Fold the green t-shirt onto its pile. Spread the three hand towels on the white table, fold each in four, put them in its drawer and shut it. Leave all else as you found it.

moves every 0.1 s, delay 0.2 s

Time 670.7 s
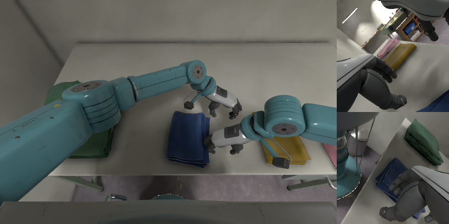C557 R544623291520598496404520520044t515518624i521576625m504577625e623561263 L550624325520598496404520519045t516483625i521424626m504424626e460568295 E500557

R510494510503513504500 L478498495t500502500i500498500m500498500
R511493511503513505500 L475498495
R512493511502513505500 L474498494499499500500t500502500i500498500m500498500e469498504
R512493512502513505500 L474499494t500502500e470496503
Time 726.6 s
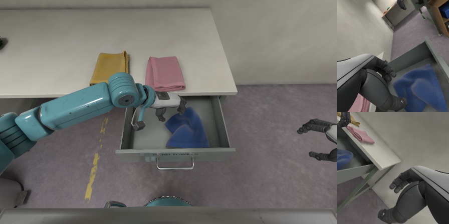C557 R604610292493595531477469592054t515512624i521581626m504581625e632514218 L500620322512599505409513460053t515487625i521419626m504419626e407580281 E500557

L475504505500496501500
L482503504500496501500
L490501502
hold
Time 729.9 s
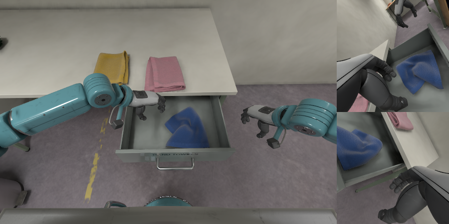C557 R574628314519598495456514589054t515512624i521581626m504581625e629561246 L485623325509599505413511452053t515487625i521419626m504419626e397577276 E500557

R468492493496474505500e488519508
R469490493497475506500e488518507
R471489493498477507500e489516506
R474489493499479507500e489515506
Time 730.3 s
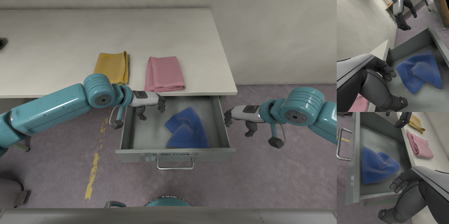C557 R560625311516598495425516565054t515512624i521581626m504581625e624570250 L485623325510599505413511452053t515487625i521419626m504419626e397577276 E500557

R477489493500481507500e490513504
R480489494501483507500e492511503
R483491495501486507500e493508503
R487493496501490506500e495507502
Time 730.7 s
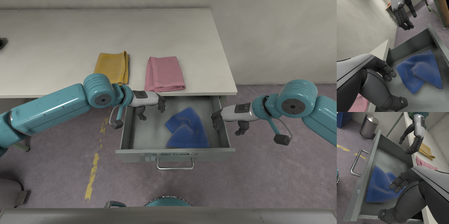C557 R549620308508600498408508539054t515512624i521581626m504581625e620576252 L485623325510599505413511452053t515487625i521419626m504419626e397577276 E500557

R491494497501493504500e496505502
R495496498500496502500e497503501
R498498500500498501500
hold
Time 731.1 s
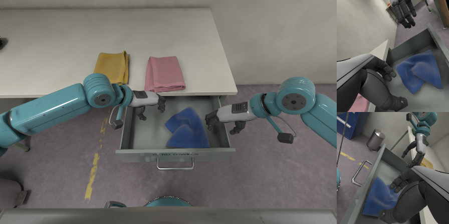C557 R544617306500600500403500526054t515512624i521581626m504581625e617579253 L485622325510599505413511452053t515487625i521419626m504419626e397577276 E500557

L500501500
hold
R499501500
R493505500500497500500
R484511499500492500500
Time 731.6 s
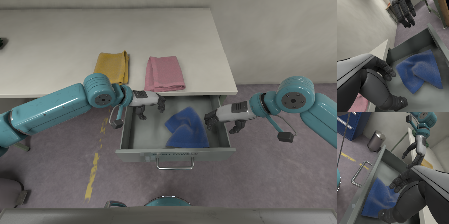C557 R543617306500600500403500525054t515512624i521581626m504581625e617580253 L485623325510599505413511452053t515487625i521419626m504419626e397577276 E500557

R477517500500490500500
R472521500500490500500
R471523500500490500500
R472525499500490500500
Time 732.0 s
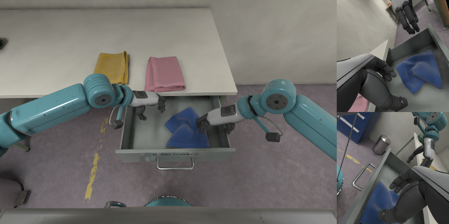C557 R536622306500600500401500514054t515512624i521581626m504581625e612583256 L485623325509599505413511452053t515487625i521419626m504419626e397577276 E500557

R477527499500492500500
R482529498501494500500
R488526495
R492521492500499500500
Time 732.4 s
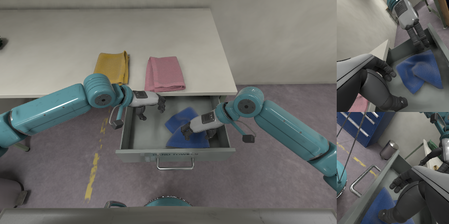C557 R525633306500600499400500501054t515512624i521581626m504581625e602590261 L485623325509599505413511452053t515487625i521419626m504419626e397577276 E500557

R496513489
R499506488
R501501486
R500500484
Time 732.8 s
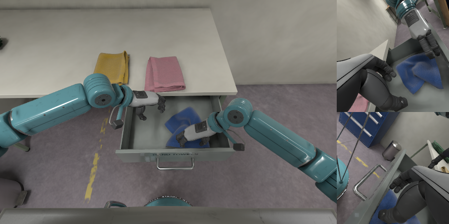C557 R522641302500600500400500499054t515512624i521581626m504581625e599593259 L485623325510599505413511452053t515487625i521419626m504419626e397577276 E500557

R500500482
R500500483
R500500484i502500500
R500500485
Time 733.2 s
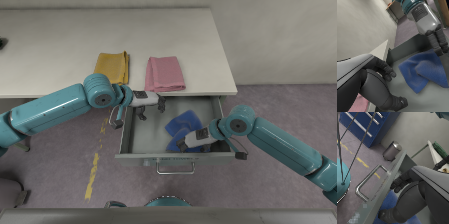C557 R523641296500600500400500500054t515512624i520581626m504581625e601594255 L485623325510599505413511452053t515487625i521419626m504419626e397577276 E500557

R500500487i502500500
R500500489
R500500493
hold
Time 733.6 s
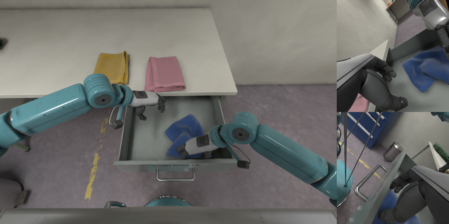C557 R522641291500600500400500499054t515512624i521581625m504581625e603593252 L485623325510599505413511452053t515487625i521419626m504419626e397577276 E500557

hold
R500500497
R500500494
R500500491
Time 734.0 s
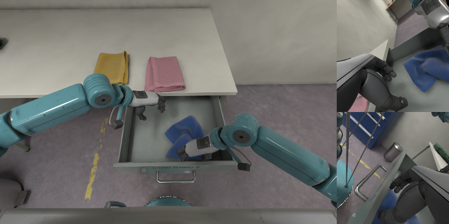C557 R522641290500600500400500499054t515512624i521581625m504581625e604593251 L485623325510599505413511452053t515487625i521419626m504419626e397577276 E500557

R500500491
R500500492
R500500493
R500500495
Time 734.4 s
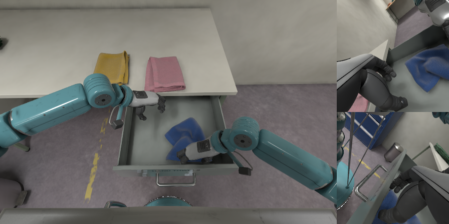C557 R522641287500600500400500499054t515512624i521581625m504581625e605593250 L485623325510599505413511452053t515487625i521419626m504419626e397577276 E500557

R500500497
hold
hold
R501499502
R502498506
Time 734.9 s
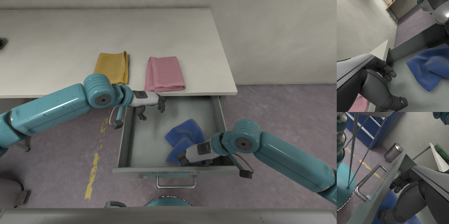C557 R523641285500600500400500499054t515512624i521581625m504581625e605593248 L485623325510599505413511452053t515487625i521419626m504419626e397577275 E500557

R504497509
R506496510t500501500i499500500
R511493510500500498500t500505500i499497500m500498500
R516491510500500497500t500502500i499498500
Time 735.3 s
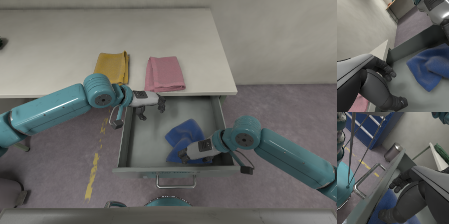C557 R524640288500600500400500499054t515512624i522581625m504581625e605593250 L485623325510599505413511452053t515487625i521419626m504419626e397577276 E500557

R519490508500500497500t500504500i500497500
R518491506500500497500t500499500i500500499
R511494504i500501500
R504498502500500499500i500501500
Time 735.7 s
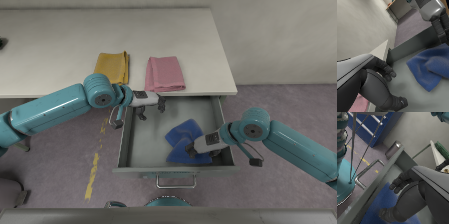C557 R531636292504600500400504499048t515516624i521578625m504580625e609589252 L485623325510599505413511452053t515487625i521419626m504419626e397577276 E500557

hold
hold
L506507498500498500500t500499500i500501500m500501500
L513515495500497500500t500498500i500502500m500502500
L518521493500497500500t500496500i500503500
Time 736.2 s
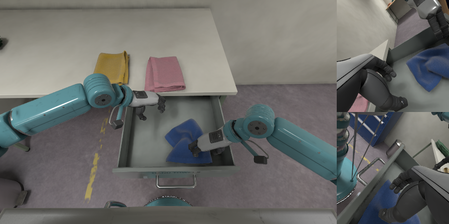C557 R533635292505600500400505499050t515514624i521579625m504580625e610588252 L485623325510599505413511452053t515487625i521419626m504419626e397577276 E500557

L521523492500497500500t500498500m500502500
L521525492501496500500t500497500i500502500
L520527493501496500500t500493499i500505499m500504499
L516527494500497499500t500498500i500502500m500501500
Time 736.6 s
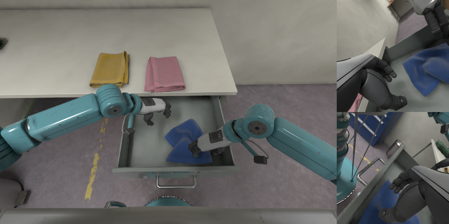C557 R533635292505600500400505499050t515514624i521579625m504580625e610588252 L491631323509599505415511449048t515484625i521422626m504421626e403583275 E500557

L512527495500498499500
L508528497500498500500t500503500i500498500
L507529498500498500500t500501500i500499500m500501500
L505526498501498500500t500501500m500501500
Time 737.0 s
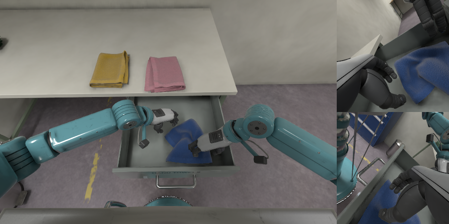C557 R532635292505600500400505499050t515514624i521579625m504580625e610588252 L498641321510599506417511445042t515481624i521425625m504423625e410591272 E500557

L504521498501498500500
L502511499
hold
hold
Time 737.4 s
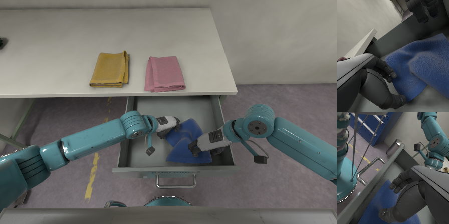C557 R533635292505600500400505499050t515514624i521579625m504580625e610588252 L501653320509599507419511442045t515483624i521423625m504424625e414595268 E500557

hold
L500503500
L499506500
L499508499
L499508499
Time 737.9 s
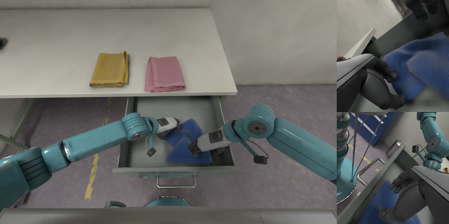C557 R533635292505600500400505499050t515514624i521579625m504580625e610588252 L501654320509599507419512442045t515483624i521423626m504424625e415596268 E500557

L499508499
L499508500
L500507500
L500505499
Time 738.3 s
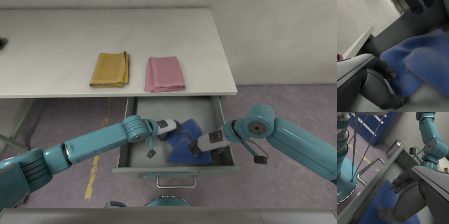C557 R533635292505600500400505499050t515514624i521579625m504580625e610588252 L500658319509599507419511442045t515483624i521423626m504424625e415596267 E500557

hold
L500501500
hold
L500500500
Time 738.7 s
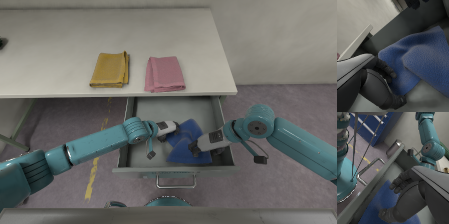C557 R533635292505600500400505499050t515514624i521579625m504580625e610588252 L500660319509599507419512442045t515483624i521423626m504424625e416597267 E500557

hold
L500502500
L500504500e500499502
hold
hold
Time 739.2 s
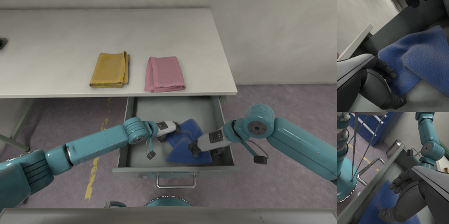C557 R533635292505600500400505499050t515514624i521579625m504580625e610588252 L500661319509599507419511442045t515483624i521423626m504424625e416597267 E500557

hold
L500502500
L500504500
hold
hold
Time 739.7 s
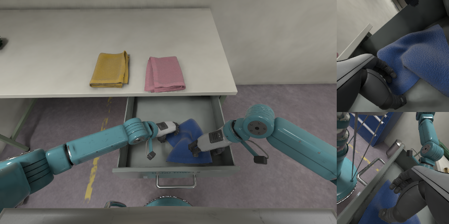C557 R533635292505600500400505499050t515514624i521579625m504580625e610588252 L500661319509599507419512442045t515483624i521423626m504424625e416597267 E500557

hold
L500502500
L500504500
hold
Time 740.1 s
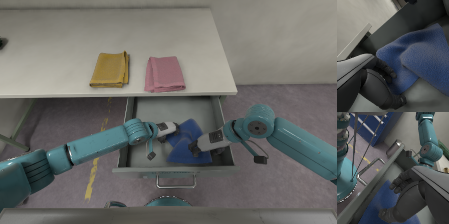C557 R533635292505600500400505499050t515514624i521579625m504580625e610588252 L500662319509599507419512442045t515483624i521423626m504424625e416597267 E500557

hold
hold
L500502500
L500503500
hold
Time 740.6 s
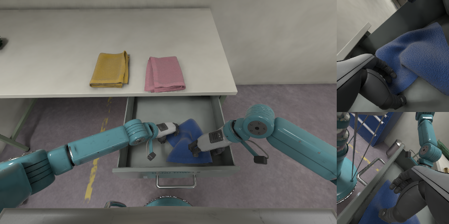C557 R533635292505600500400505499050t515514624i521579625m504580625e610588252 L500663319509599507419512442045t515483624i521423626m504424625e417597267 E500557

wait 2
Lt500498500i500502500m500501500
L501500501501500499500t500492499i500505499m500503499
L501500501501500498500t500496500i500505500m500504500
L501501501t500492499i500506499m500503499
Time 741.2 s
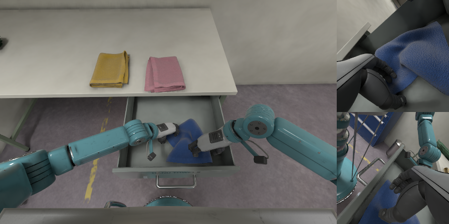C557 R533635292505600500400505499050t515514624i521579625m504580625e610588252 L500664319509599507419512442044t515483624i521424626m504424625e417597267 E500557

L501501501501500499500t500500501i500501500m500501500
L502500501501500498500t500497500i500504500m500505500
L502500501501500498500m500504501
L501500501501500499500t500496500i500504500m500504500
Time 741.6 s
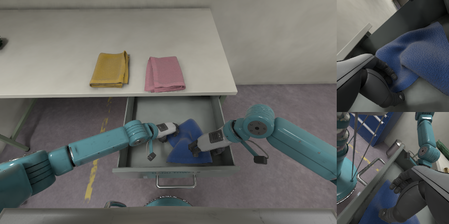C557 R533635292505600500400505499050t515514624i521579625m504580625e610588252 L501664320511599508419514442033t515476624i521429625m504428625e417597267 E500557

L501500501501500499500i500501500m500501500
L501500501501500498500t501485496i499509498m500505498
L501500501501500498500t502474491i499517495m500509497
L501500501501500499500t503471488i499519493m500511496
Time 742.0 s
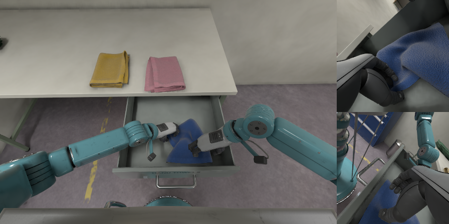C557 R533635292505600500400505499050t515514624i521579625m504580625e610588252 L502664320514599510420517443026t515473624i521433625m504432625e417598266 E500557

L501500501501500499500t502480492i500514495m500508498
L502500501501500498500t502482492m500506498
L501500501502500498500t502482492i499514495m501505499
L501500501t501481491i499516494m501506499
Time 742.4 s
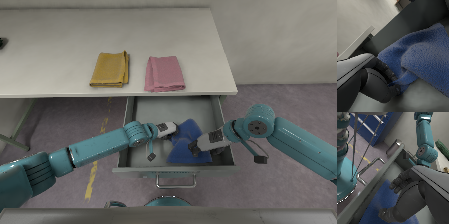C557 R533635292505600500400505499050t515514624i521579625m504580625e610588252 L502664321516598511420519443002t517458621i521441623m504441622e417598266 E500557

L501500501501500499500t502480491i499517494m500506499
L501500501501500498500m500506498
L501500501t502478490i499518493m500507498
L501501501501499499500m500507497
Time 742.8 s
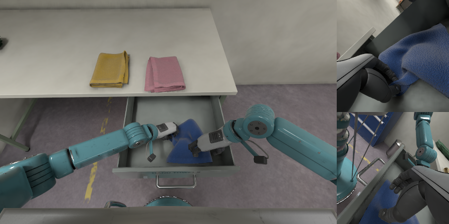C557 R533635292505600500400505499050t515514624i521579625m504580625e610588252 L503663321518598513421522443001t517458621i521441624m505443623e417598265 E500557

L502500501501500499500t501477489i498519492m500508497
L501500500501500498500
Lt501476488
L500501500
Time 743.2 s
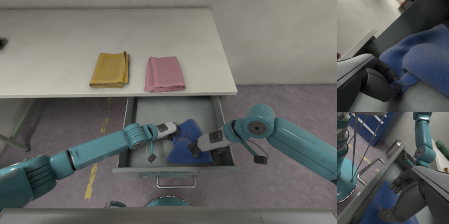C557 R533635292505600500400505499050t515514624i521579625m504580625e610588252 L503664321520597514421525443000t518458622i523442624m504444623e417599265 E500557

Li499520491m501507497
hold
Li496519492
Lt501476488i491514494
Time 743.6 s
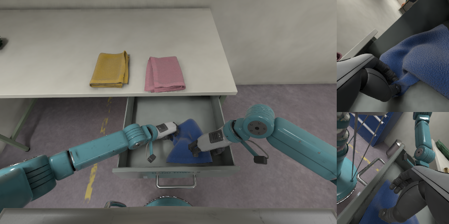C557 R533635292505600500400505499050t515514624i521579625m504580625e610588252 L503663322521597515422526444000t518458622i522442625m504445623e417599264 E500557

Li492514494m500508497
Li495517493
Lt505476489i497518492
Li498519491
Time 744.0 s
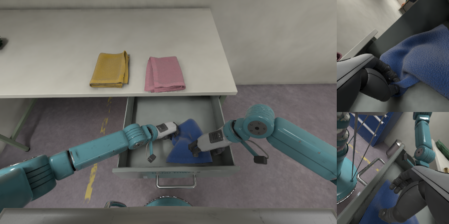C557 R533635292505600500400505499050t515514624i521579625m504580625e610588252 L503663322521597515422526444000t514456621i523445624m504445623e417599264 E500557

Lt506476488m502509496
Lt505475488m501511496
Lt504475487m501511495
L500500500500501500500i493517492
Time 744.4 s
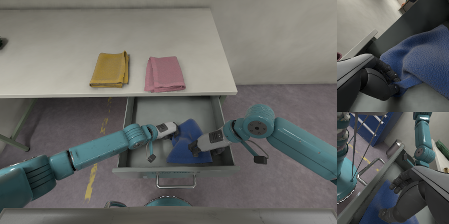C557 R533635292505600500400505499050t515514624i521579625m504580625e610588252 L503663322521597515422526444000t515456622i526446625m504444625e417599264 E500557

L500498501500504501500
L499496503500507501500
L499494505499509501500
L498492505499510501500
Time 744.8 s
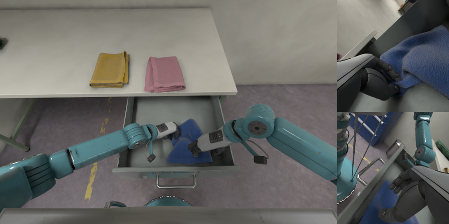C557 R533635292505600500400505499050t515514624i521579625m504580625e610588252 L504663322521597515420526445000t515456622i528447624m504444625e417598266 E500557

L499492505499510501500i491515493
L497493506499509502500
L497495507499508502500i494517492
L499497504498508501500i500519491
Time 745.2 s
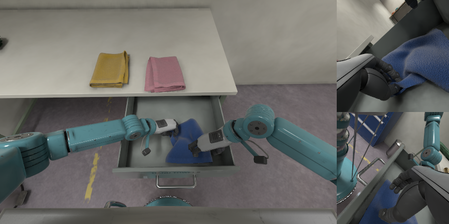C557 R533635292505600500400505499050t515514624i521579625m504580625e610588252 L503660323522597511413524457000t514456622i526447625m504444625e415588277 E500557

L498498505499507501500e512468528
L496498510500506502500e506489510
L497498509500507501500
L498497508499509501500
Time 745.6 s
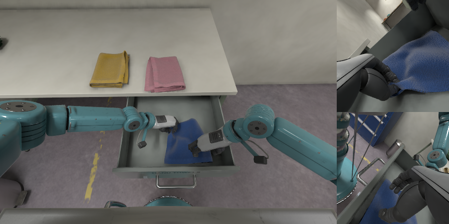C557 R533635292505600500400505499050t515514624i521579625m504580625e610588252 L502659326521598508408522467000t512456622i521446625m504443625e418575290 E500557

L497497510499510501500
R500500500 L498498511500510501500
L497499510500510501500
L498499510500510502500
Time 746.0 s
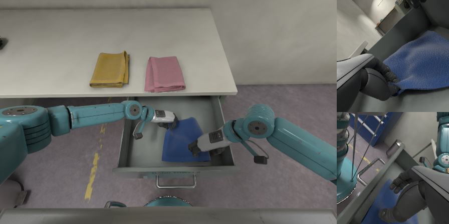C557 R533635292505600500400505499050t515514624i521579625m504580625e610588252 L501658330519598505405520478000t512456622i521446625m504443625e419580287 E500557

L499499508500510502500
L499499505500508502500
L499499502500504501500
hold
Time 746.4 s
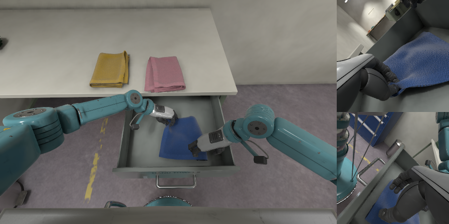C557 R532635292505600500400505499050t515514624i521579625m504580625e610588252 L500657334518598502402518492000t512456622i521446625m504443625e425581288 E500557

hold
R498500500
R490503503500501499500m500499500
R480506506500503499500t500501500
